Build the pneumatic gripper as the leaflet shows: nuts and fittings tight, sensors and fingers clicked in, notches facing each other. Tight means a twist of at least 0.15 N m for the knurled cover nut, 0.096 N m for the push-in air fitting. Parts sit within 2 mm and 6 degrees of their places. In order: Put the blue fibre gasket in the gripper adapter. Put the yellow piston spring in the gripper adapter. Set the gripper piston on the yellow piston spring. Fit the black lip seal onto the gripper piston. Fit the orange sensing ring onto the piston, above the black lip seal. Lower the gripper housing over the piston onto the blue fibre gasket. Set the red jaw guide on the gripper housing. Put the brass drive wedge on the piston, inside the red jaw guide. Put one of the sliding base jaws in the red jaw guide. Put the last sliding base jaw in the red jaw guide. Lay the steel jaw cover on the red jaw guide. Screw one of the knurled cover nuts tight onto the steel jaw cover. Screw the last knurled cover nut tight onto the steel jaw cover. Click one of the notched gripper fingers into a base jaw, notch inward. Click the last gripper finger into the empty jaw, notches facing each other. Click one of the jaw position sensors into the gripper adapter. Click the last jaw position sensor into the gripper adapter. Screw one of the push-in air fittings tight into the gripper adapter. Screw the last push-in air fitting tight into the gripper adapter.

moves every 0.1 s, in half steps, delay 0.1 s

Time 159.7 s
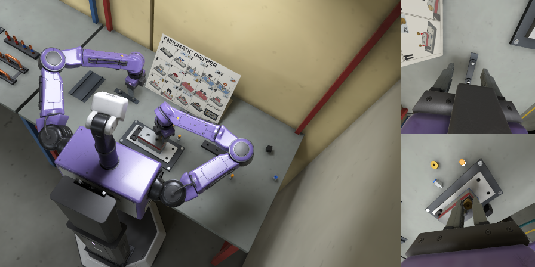C562 R507857424500600499551500414029e578791381 L471865490500600500450500413065e396785463

hold
L507500493500496500473
L522500483500486500500
R500488500 L546502464500468500500
R502466500500498500500 L573504442500442500500
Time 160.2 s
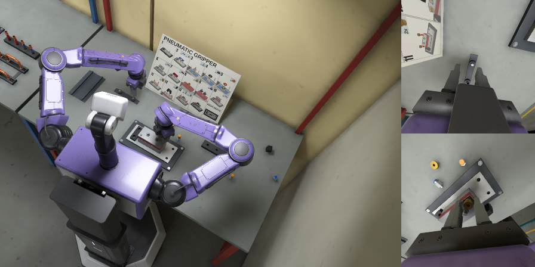C562 R507857424500600499551500414029e578791381 L472865488500600500453500411038e396784463

R518446500500492500508 L595504423500418500500e593464486
R544438498500488500500 L610504413500396500500e612458476
R577450500500480500500 L615504407500384500500e623458466
R611474500500474500500 L619506406500376500500e629458453
R639498502500468500500 L617508406500376500500e628464445
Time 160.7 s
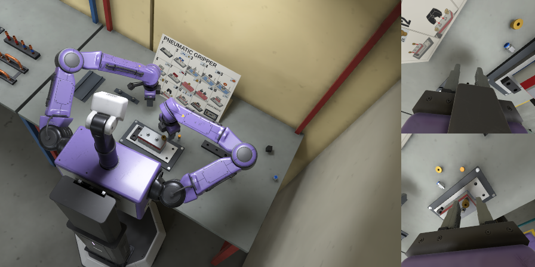C562 R514848424500600500557500417037e580788375 L491866474499600500510500400038e414778460

R661514501500462500500 L613512409502382498500e625474438
R674522502500456500500 L604512416502396498500
R680524501500452500500 L591514426502416498500
R682526501500448498500 L575510440500436498500
R684526503502446498500 L559508454500458498500
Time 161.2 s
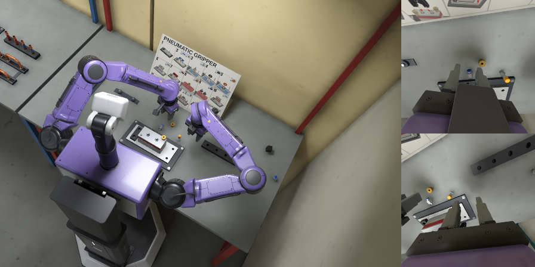C562 R544850425499600500576501435037e588793355 L511868458499600501572501430038e437773449

R686528502500446498500 L540506469500474498500
R686528502500444498500
R688528502500444498500
R686526502502444498500
R688526502502446498500
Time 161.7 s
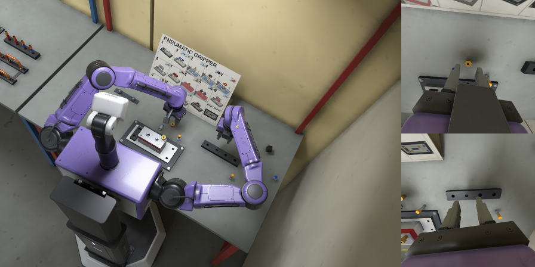C562 R579855425499600500594501466037e590798343 L518869453500600501581501442038e445773444

R688526502502448498500
R686528500499452496500
R686526502499456496500
R673524500499460496500
R656520502501466496500
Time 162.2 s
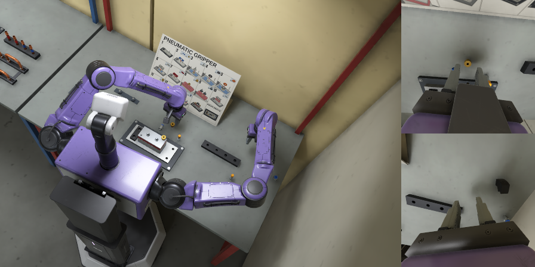C562 R614860426498600500600501498037e590799345 L518869453500600501581500442038e445773444

R627518502502474498500
R597512502502482498500
R565508502
R536504501
hold
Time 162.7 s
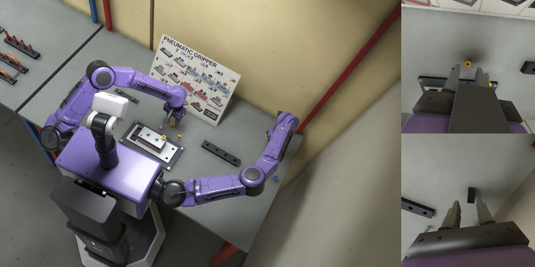C562 R635863426499600500599501512037e589799356 L518869453500600501581500442038e445773444

hold
R502500502500500498500
hold
hold
R500508502500514500500 L500516500
R501518504500528498500 L500532500498500500500
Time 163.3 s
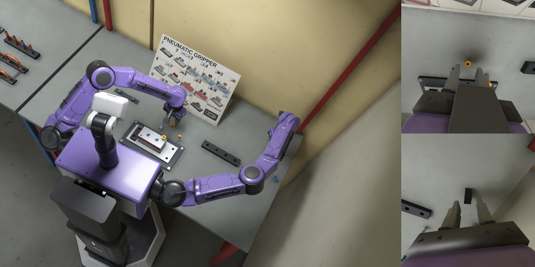C562 R636863426500600500599500513037e589799358 L518869453500600501581500442038e445773444

R501534508500544498500 L498548500
R503546508500552498500 L498552500e512530513
R503554506500542500500 L498546502
R501556504 L498536500
R498548502500512500500
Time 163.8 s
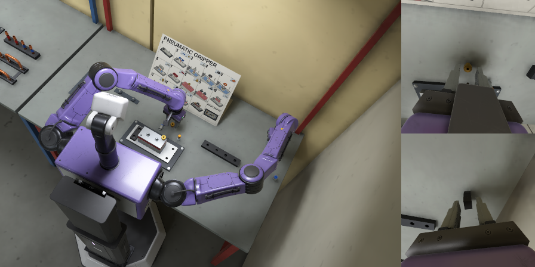C562 R636870427500600500599500488037e589802359 L518876453500600499581500442038e447777445

R500536500
R500522500
L500500500500500500462
L500500500
hold
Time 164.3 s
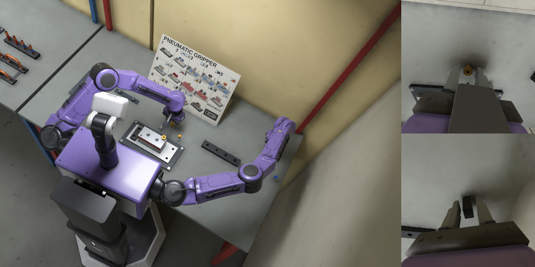C562 R636876428500600500599500483037e589804361 L517879453500600500581500442029e447778445

hold
R500500498500500500463
hold
hold
hold
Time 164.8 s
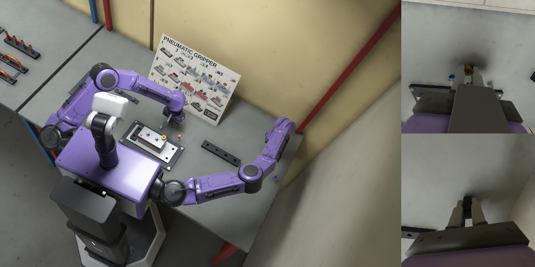C562 R636877427500600500599500483019e589804360 L517879453500600500581500442019e447779445

L500498500
L500486500
R498496500 L500470500
R498486500 L500450500
R498470500 L500436500
R500450500 L498434500
R500434500 L498442500
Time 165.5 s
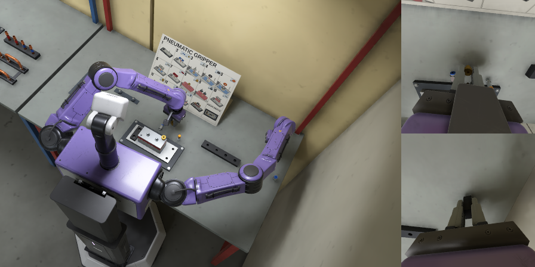C562 R636875427500600500599500483019e589804360 L518873453500600500581500442019e446775445

R498432500 L500460500
R498440500 L500478500
R498460502
hold
hold
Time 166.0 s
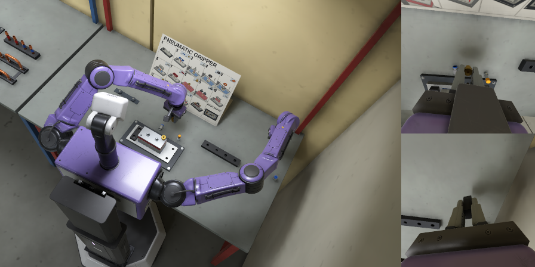C562 R636864427500600500599500483019e589800359 L518866453500600500581500442019e444772443

R500496500
hold
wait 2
L489488491500490500500
L476476483500478500500e479468491
Re501508496 L456456469500452500500e464442474
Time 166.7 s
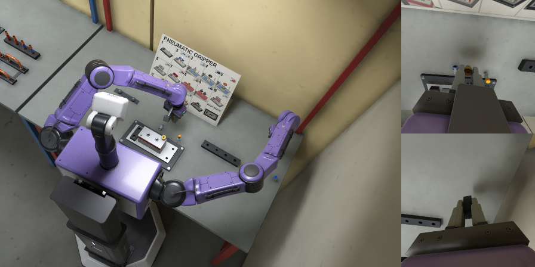C562 R636863428500600500599500483019e588799359 L517865453500600500582500443019e444772443

L438440456500428500500e452420456
L427430447500404500500e445406434
L420426442500388500500e439404419
L415432438500380500500
L411444437498378502500
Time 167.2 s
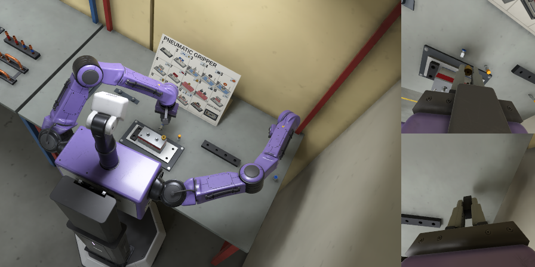C562 R636863428500600500599500483019e589800359 L507855445501600500599499485019e435757435

L407466435498380502500e441432403
L407490435498386502500e439452431
L412510439498402500500e444466455
L423520447498420500500e455476463
L438520458500444500500e470482468
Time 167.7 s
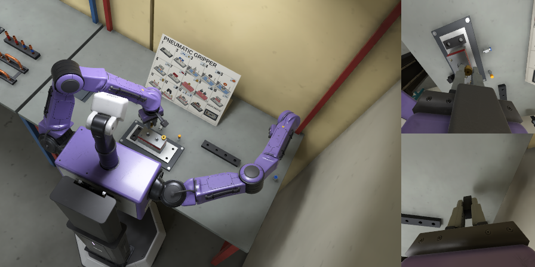C562 R636863427500600500599500483019e589800359 L490849433500600500582500557019e424745419

L454516468500464502500
L471510479
hold
L494504497500496500500
L498502498
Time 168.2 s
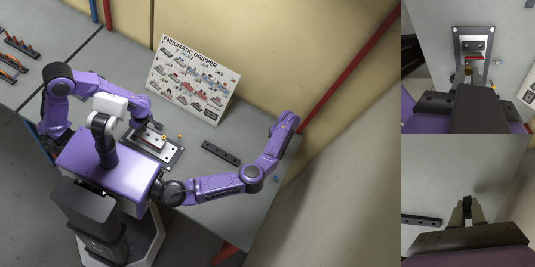C562 R636863427500600500599500483019e589800359 L482852427500600500565500576019e419742414

hold
hold
hold
L500502500
L500506500
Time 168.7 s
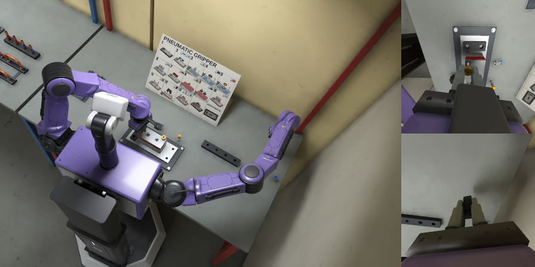C562 R636863428500600500599500483019e589800359 L481852427500600500564500577019e419742414

L500510500
L500512500
L500512500
L500512500
L500512500
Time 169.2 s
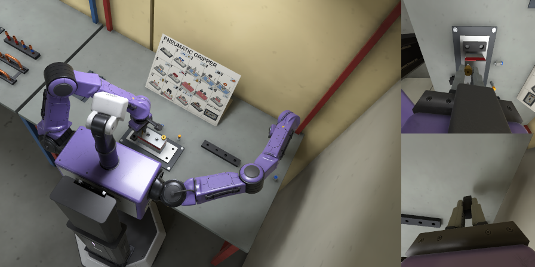C562 R636863428500600500599500483019e589800359 L482854427500600500564500577019e421742414

L500510500
L500508500
hold
hold
hold
L500502498498548500500e486508536
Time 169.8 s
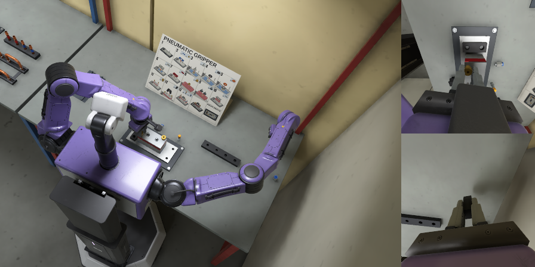C562 R636863428500600500599500483019e589800359 L481855427500600500564500577019e422743414

L500502498498596500500e470522580
L500502498498638500500e460536610
L500502498498656500500
L500502498498664500500e462552612
L500502498498666500500
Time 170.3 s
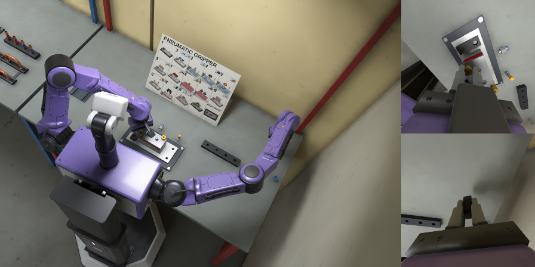C562 R636863428500600500599500483019e589800359 L481855427500600501595500530018e417746426

L500502498498666500500
L500502498498666500500
L500502498498666500500
L500502498498666500500e480568577
L500502498498666500500
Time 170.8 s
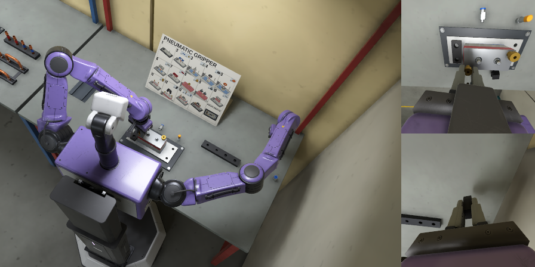C562 R636863428500600500599500483019e589800359 L481855427500600501572501430018e412756443

L500502498498666500500e483578571
L500502498498666500500
L500502498498666500500e488582560
L500502498498666500500
L500502498498666500500e492582549
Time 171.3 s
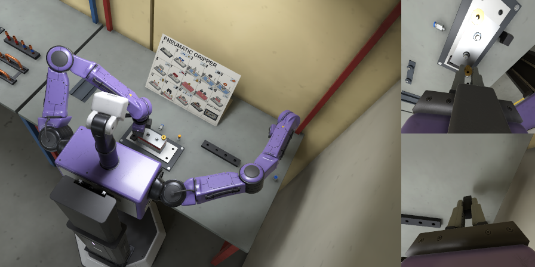C562 R636863428500600500599500483019e589800359 L481855427500600500472500404018e409769455

L500502498498666500500
L500502498498666500500e495580539
L500502498498668500500
L500502498498668498500e498580529
L500502498498668498500
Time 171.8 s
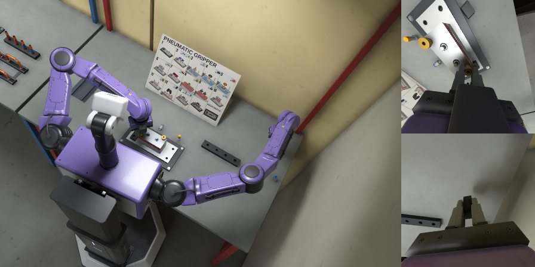C562 R636863428500600500599500483019e589800359 L481855427500600500402500479018e408783463

L500502498500666498500e501580522
L500502498500666498500
L500502498500666500500e502580518
L500502498500666500500
L500502498498666500500e507578509
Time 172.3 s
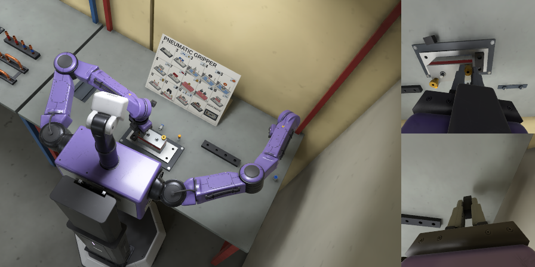C562 R636863428500600500599500483019e589800359 L481856427500600500436500577018e408797467

L500502498498666500500
L500502498498668500500e510582503
L500502498498668498500e510590499
L500502498498660498500e510588497
L500502498498618498500
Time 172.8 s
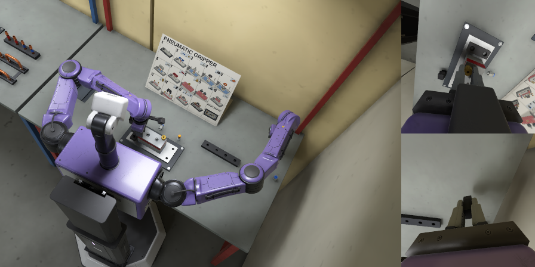C562 R636863428500600500599500483019e589800359 L481856427499600501538500592018e409811468

hold
L500502498500532500500
hold
hold
hold
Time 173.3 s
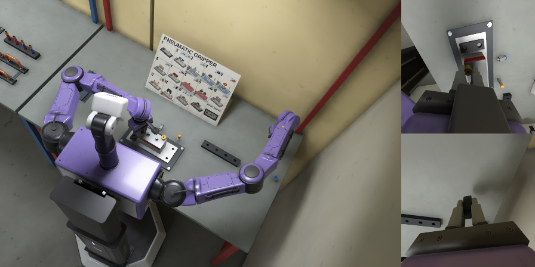C562 R636863428500600500599500483019e589800359 L481856427500600500579500562018e410819468

L500500500500500500500
hold
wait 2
L500500498500452500510
L500502498500402500500e494458503
L500500498500358500500
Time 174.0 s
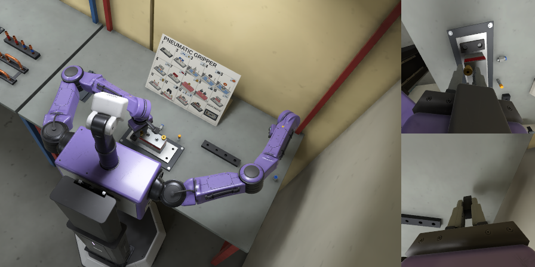C562 R636863428500600500599500483019e589800359 L481856427500600500573500569028e410818468

L500500500500340500500e488430502
L500498502500332498500
L500500502500330498500e489430495
L500500500500330498500
L500500500500330500500e493430491
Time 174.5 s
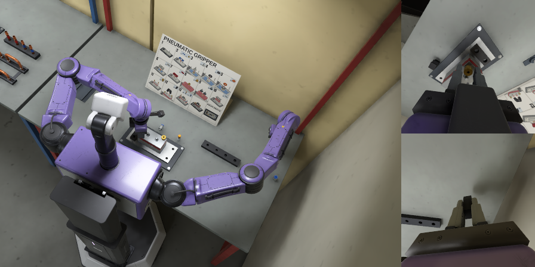C562 R636863428500600500599500483019e589800359 L482856427500600500477500597028e409805468

L500498500500330500500
L500498500500328500500e496428484
L500498500500328500500
L498500500500328500500e497430478
L498500500500330500500
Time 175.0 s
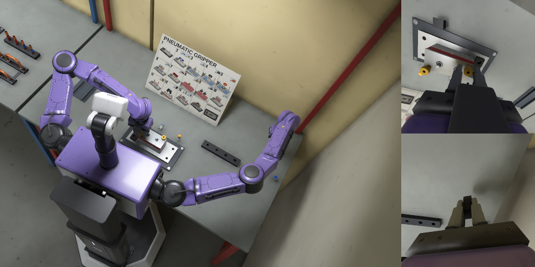C562 R636863428500600500599500483019e589800359 L482856427500600500402500522028e408791466

L498500500500330500500e500428470
L500498500500330500500
L500498500500330500500e505428463
L500498500500328500500
L500500500500328500500e508428455
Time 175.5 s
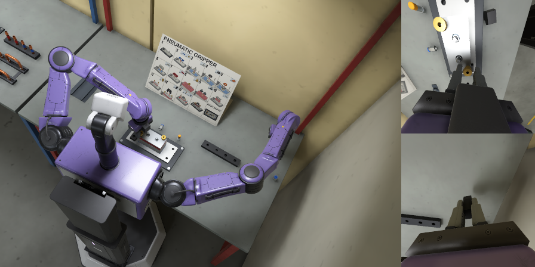C562 R636863428500600500599500483019e589800359 L481856427500600500438500422028e408777460

L500500502500328500500
L500500500500330500500e513428442
L500498500500330500500
L500498500500330500500e517428429
L500498502500330500500
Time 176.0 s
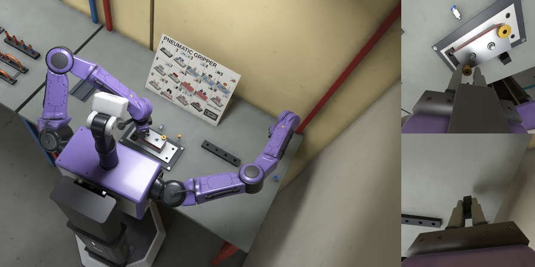C562 R636863428500600500599500483019e589800359 L482856427499600500544500410028e410763450

L500498502500330500500e522434417
L500500502500328500500
L500500500500328500500e528444406
L500500500502328500500
L500498500502346500500e527460412
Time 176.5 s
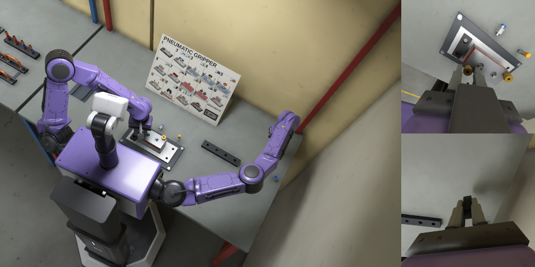C562 R636863428500600500599500483019e589800359 L482856427499600499600501501028e415750433

L498498502502430500500
L498500502500526498471
L498500502500608498500e474530568
L498500502500648500500
L500500502500664500500e468556599
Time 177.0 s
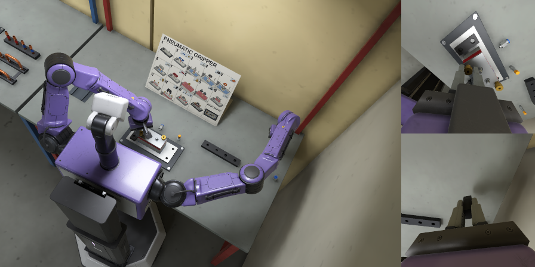C562 R636863427500600500599500483019e589800359 L481856427500600500599500516020e417747427

L500500502500668500500
L500500502498670500500e472570596
L502500502498670500500
L502500502500670500500e478578583
L502500500500670498500
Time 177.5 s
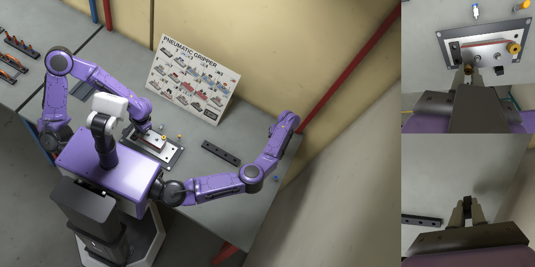C562 R636863428500600500599500483019e589800359 L481856427499600500559500419020e412758445

L502500500498670498500
L504500499498672498500e486580560
L504500499498672498500
L504500498498672498500e490584552
L504500498498670498500
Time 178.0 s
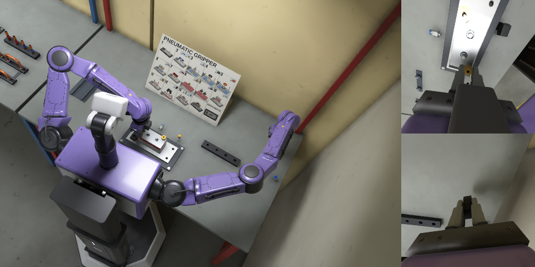C562 R636863428500600500599500483019e589800359 L481856427499600500452500412020e408772457

L504500498498670500500e495582541
L501500496498670500500
L501500496498670500500e498580531
L501500496498672498500
L501500496498672498500e503582522
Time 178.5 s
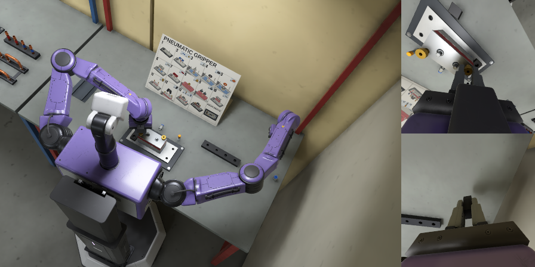C562 R636863428500600500599500483019e589800359 L481856428500600500400499504020e408786464

L499500496498672498500
L499500496500670500500e502580518
L499500496500670500500
L498500496498670500500e507578509
L498500496498672500500
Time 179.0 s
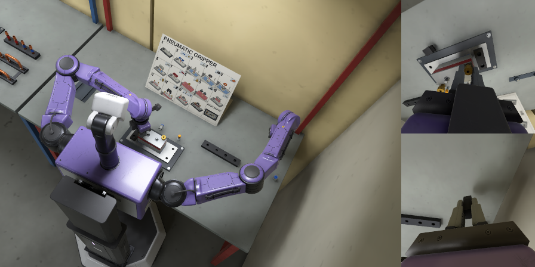C562 R637863428500600500599500483019e589800359 L482856427500600501460499592020e408801468

L498500498498672500500e508582503
L498500498498672500500
L498500498498664500500
L498500500498622500500
hold
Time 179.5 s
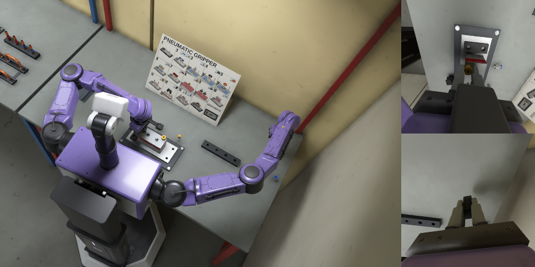C562 R637863428500600500599500483019e589800359 L482856427500600500564500577020e410815468

hold
L498500500500512500500
hold
hold
hold
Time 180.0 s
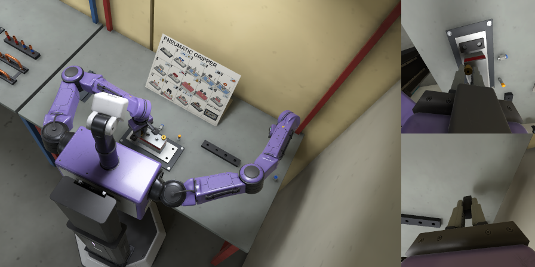C562 R636863428500600500599500483019e589800359 L482856427500600500580500561020e410818468

L498500500500448500510e494486503
L498500500500398500508
L498500500500356500500e488440504
L500500500500340500500
L500500500500334500500e490432499
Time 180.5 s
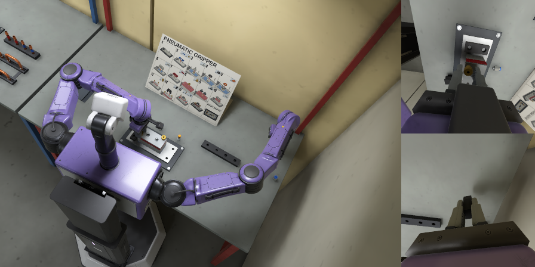C562 R636863428500600500599500483019e589801359 L481856427500600500542500591028e410814468

L500500500500330500500
L500498500500328500500e493428493
L500498502500328500500
L500498500500330500500e493430489
L500498500500330500500
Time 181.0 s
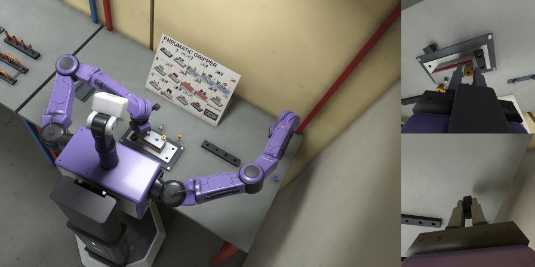C562 R636863428500600500599500483019e589800359 L482856427500600500437500578028e408800468

L500500500500330500500e496428482
L500500500500330500500
L498500500500328500500e499428474
L498498500500328500500
L498498500500328500500e502428467
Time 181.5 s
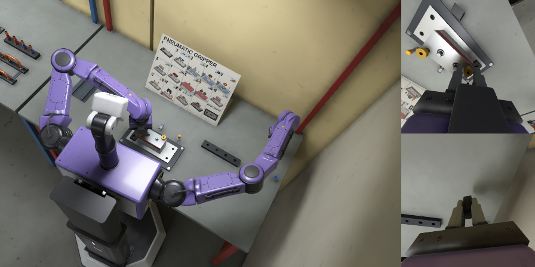C562 R636863428500600500599500483019e589800359 L482856427500600500403500477028e408786464

L500498500500330500500
L500500500500330500500e507426459
L500500500500330500500
L500498500500328500500e510426448
L500498502500330500500
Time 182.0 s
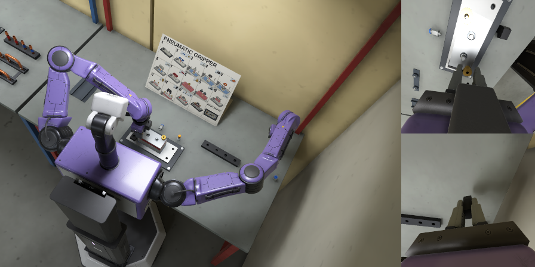C562 R636863428500600500599500483019e589800359 L481856427500600500478500402028e409772457

L500498502500330500500e514428436
L500500502500330500500
L500500500500328500500e520432423
L500498500500328500500
L500498500500328500500e525438412
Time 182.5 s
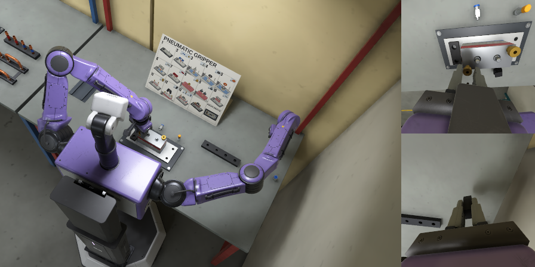C562 R636863428500600500599500483019e589800359 L482856427500600500578500438028e412757444

L498498500500330500500
L498500502500330500500e530450405
L500500502500346500500
L500500502500428500500
L500498502500526498472e492508517
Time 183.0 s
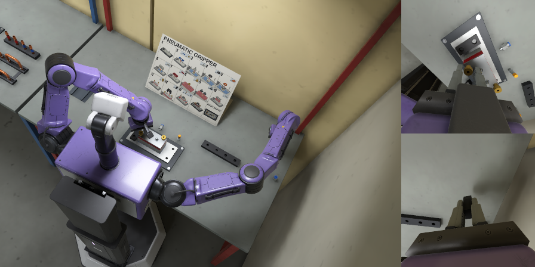C562 R636863428500600500599500483019e589800359 L481856427500600499591501540028e418747427

L500500502500608498500e474530568
L498500502500648498500
L500500502500664500500e468556597
L500500502500670500500
L500500502500670498500e472570592
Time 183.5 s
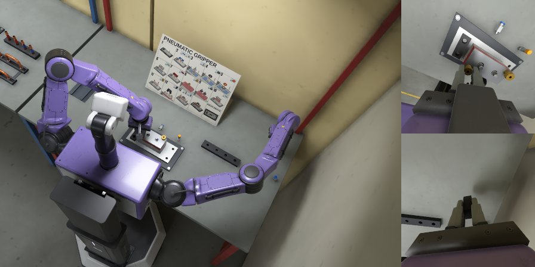C562 R636863428500600500599500483019e589800359 L481856427499600500596500473019e415751435

L502500502500670498500
L502500502500670498500e478576581
L502500500500670498500
L502500500500670498500e483582569
L502500500498670498500
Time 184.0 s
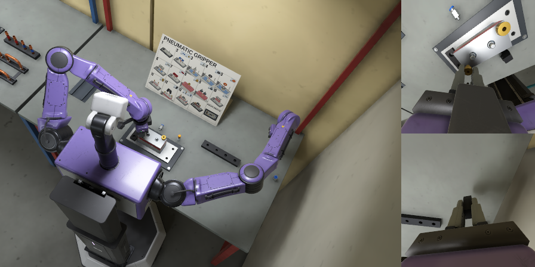C562 R636863428500600500599500483019e589800359 L481856427499600500518500402019e410764451

L502500500498672498500e489584554
L502500498498672500500
L502500498500672500500e493582543
L502500498500670500500
L502500498500670498500e496584535
